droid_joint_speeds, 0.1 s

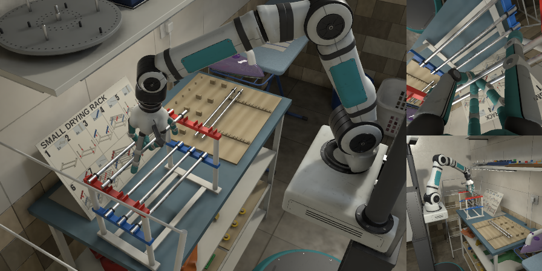R joints -32 18 97 -7 57 39, 552 284 1150, 17 -1 -99, 98 -6 17, 8, tips 0 -12 146, 94 -30 144, 6 9 146, -7 9 146, -89 -29 145. Torso joints 746. Base. Camera -2 918 1921, 38 -64 -67, -86 -51 0

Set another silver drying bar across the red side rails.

[0.00, 0.03, 0.04, -0.01, -0.07, 0.01, 1.00, 0.000, 0.000, 0.000, 0.000, 0.000, 0.000, 0.000, 0.000, 0.000, 0.000, 0.000, 0.000, 0.000, 0.000, 0.000, 0.000, 0.000, 0.000, 0.00]
